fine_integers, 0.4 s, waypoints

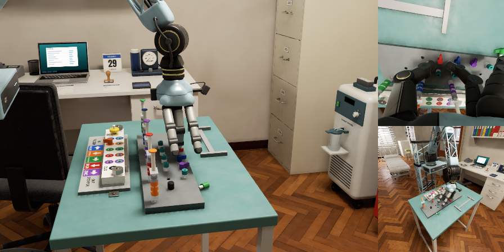R 633 -243 61, 0 -5 -100, -3 -100 5, 24, tips 0 -25 176, 30 125 157, 0 22 178, -30 125 157. Camera 395 -1228 466, 25 91 -34, 96 -27 -1
63266,-24326,6077,30883,-389,55,2362,0,-2464,17629,3034,12450,15716,0,2228,17824,-3034,12454,15684

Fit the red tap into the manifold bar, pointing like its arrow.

63425,-24330,4339,30878,-394,75,2365,0,-2482,17625,3034,12477,15691,0,2212,17823,-3034,12459,15678
